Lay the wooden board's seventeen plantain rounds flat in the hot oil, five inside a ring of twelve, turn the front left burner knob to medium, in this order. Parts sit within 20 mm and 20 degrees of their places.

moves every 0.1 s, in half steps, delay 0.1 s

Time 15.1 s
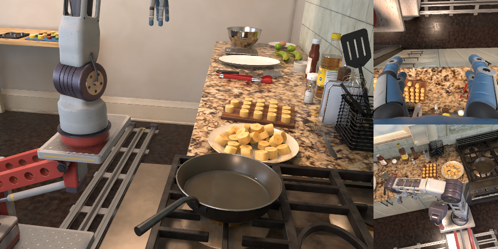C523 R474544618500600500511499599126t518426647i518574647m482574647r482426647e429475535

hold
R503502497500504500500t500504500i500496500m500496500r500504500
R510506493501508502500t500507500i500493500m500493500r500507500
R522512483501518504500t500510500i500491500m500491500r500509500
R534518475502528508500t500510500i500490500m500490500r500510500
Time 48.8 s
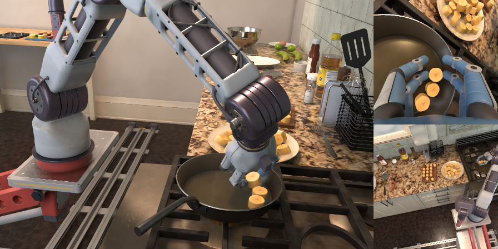C523 R540596414512580559585461535026t518479647i518521647m482521647r482478647e469502431

Rt500494500i500506500m500502498r500499498
Rt500495500i500505500m500502499r500497499
R500500500m500502500r500496500
Rm500503501r500496501
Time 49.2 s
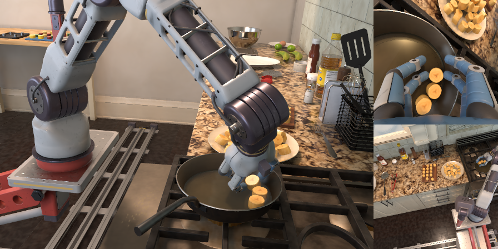C523 R540598414512580559585461535037t518473647i518526647m482523645r482477645e470502431

Rm500503501r500496501
hold
hold
Rm500501500
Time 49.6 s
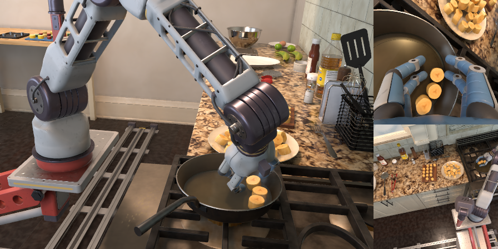C523 R540598414512580559585461535039t518473647i518527647m482526646r482473646e470502431

R500496500
R500482500
R500462500
R503432503
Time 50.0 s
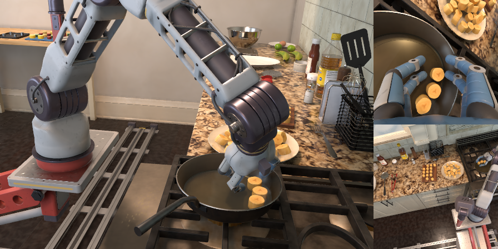C523 R540595414512580559585461535039t518473647i518527647m482527646r482473646e468501431

R506412513501502502500
R516414539499504504500
R529436564498506507500i500501500
R541466590498508507500
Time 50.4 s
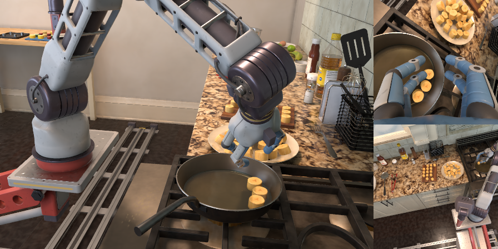C523 R542579419512580558586463534039t518473647i518527647m482527646r482473646e466495439

R545488601496510508500
R546502607497510509500
R546502607497510509500t500499500m500501500r500499500
R548504606499510509500
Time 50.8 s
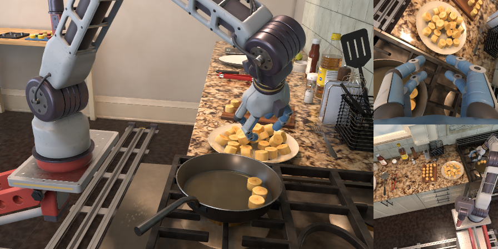C523 R549577436511582556590468530039t518473647i518528647m482527646r482473646e467493447

R546504607499510509500
R548506604499510509500
R546508605499512509500
R548510604499512509500
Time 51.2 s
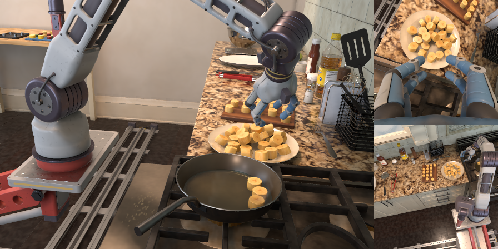C523 R560578461509584553594475523040t518472647i518528647m482528646r482472646e472493459

R548512604497512511500
R548514606497510511500
R548516606499512511500
R548518604499512509500
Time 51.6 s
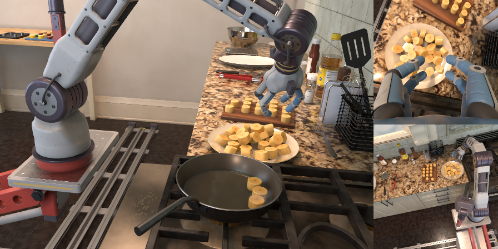C523 R569580482507586551597483516040t518472647i518528647m482528646r482472646e479496467

R547520603499512511500
R546518605499512511500
R548520604501512510500
R548520604501512508500
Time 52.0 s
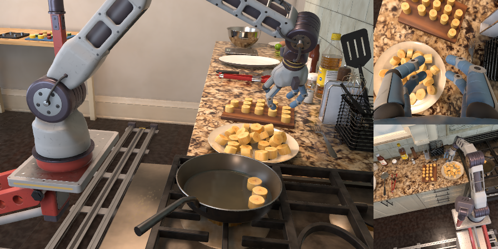C523 R578584501504586550599490508040t518472647i518528647m482528646r482472646e486500474

R547526603501512508500
R545530601501510508500
R543538597501508508500
R540542586502506506500
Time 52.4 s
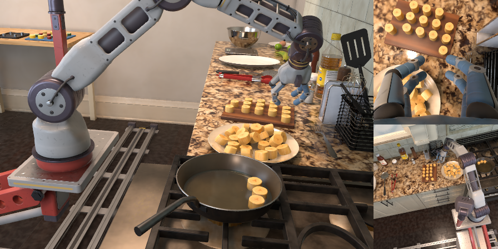C523 R588590524502587550600498500040t518472647i518528647m482528646r482472646e497513486

R531542570501504502500
R521534548
R511522528
R506510511
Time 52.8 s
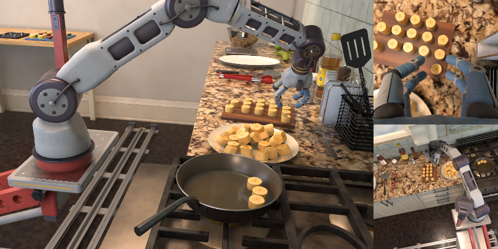C523 R593597537501587550600500498040t518472647i518528647m482528646r482472646e502521492

R503502503
hold
hold
R497502499
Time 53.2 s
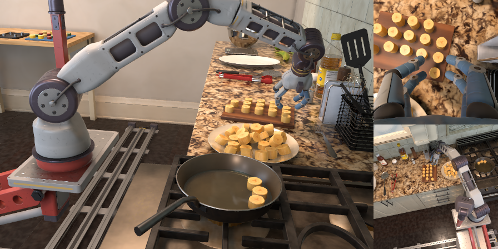C523 R594598538501587550600500498040t518472647i518528647m482528646r482472646e503521492

R497510499
R498522501
R499536503
R499544503t500502500i500498500m500499500r500501500
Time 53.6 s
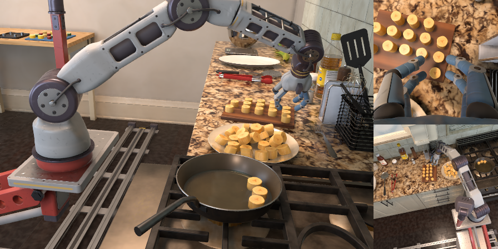C523 R594600538502587550600499498040t518472647i518528647m482528646r482472646e503521492

R498540501t500506500i500495500m500495500r500505500
R498528501i500495500
Rt500505500i500495500m500495500r500504500
Rt500502499i500497499
